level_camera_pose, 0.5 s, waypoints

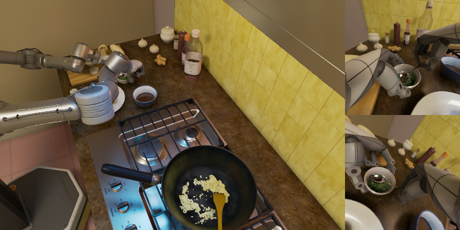R -181 860 985, 2 100 8, 50 -8 86, 0, tips 19 43 122, 20 60 123, 7 47 78, -11 44 69. L -245 873 1026, 51 76 -40, -72 12 -68, 76, tips 11 -5 134, 26 -100 136, 7 -94 135, -11 -47 60. Camera 1814, 1 76 65, 100 -1 0
R455715496502600508550492586000t500500500i500500500m500500500r500500500 L439718506551576460428512432076t500500500i500500500m500500500r500500500

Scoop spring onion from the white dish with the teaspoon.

Rt500503499i500497499m500500496r500501496 L439718506551576460428513432061t499485500i499507501m501507499r500501500
